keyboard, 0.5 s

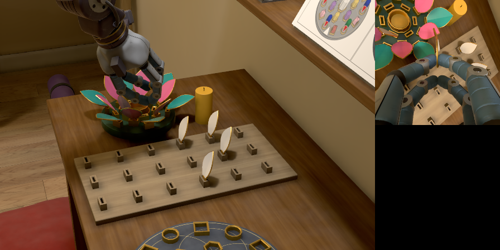R -74 537 999, 36 88 32, 93 -32 -18, 0, tips 18 -7 147, 18 7 147, -18 6 147, -18 -6 147. Base. Camera 678, 0 52 85, 100 0 0

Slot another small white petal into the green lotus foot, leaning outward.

> a1 f1 w37 k20 q40 l21
